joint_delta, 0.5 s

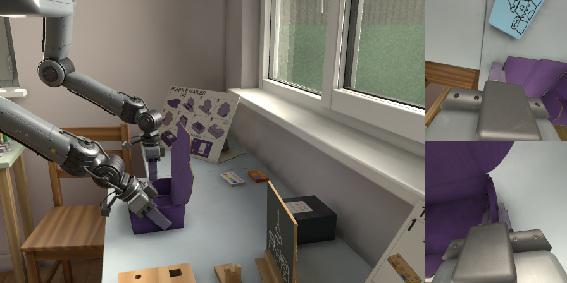R joints -25 -9 -8 82 3 -19 -17, 342 -102 25, 62 15 -77, 24 -97 1, 14. L joints -20 9 -4 88 -18 -66 37, 266 257 13, 0 0 -100, 24 -97 0, 0. Torso joints 604. Base. Camera 453 -1025 525, 2 96 -29, 100 -2 -1

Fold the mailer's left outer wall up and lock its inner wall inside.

R510506506465484546509499 L482504483527520528504500 T499 B500500500
